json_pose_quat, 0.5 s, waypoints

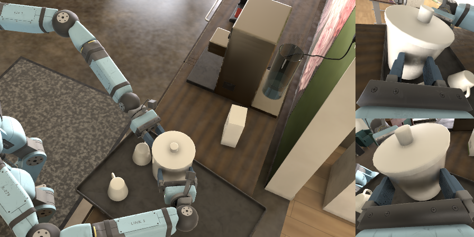R 640 -558 124, 20 95 -24, 97 -22 -6, 94. L 629 -417 122, 32 -93 -20, -94 -34 6, 41. Camera 343 -1045 1225, 28 51 -81, 93 -35 10
{"right": {"position": [0.640, -0.558, 0.124], "rotation": [0.406, -0.625, -0.477, -0.467], "gripper": 0.094}, "left": {"position": [0.629, -0.417, 0.122], "rotation": [0.383, 0.645, -0.428, 0.504], "gripper": 0.041}}

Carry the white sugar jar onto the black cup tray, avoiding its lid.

{"right": {"position": [0.638, -0.545, 0.109], "rotation": [0.412, -0.613, -0.493, -0.459]}, "left": {"position": [0.624, -0.424, 0.108], "rotation": [0.384, 0.643, -0.433, 0.501], "gripper": 0.040}}
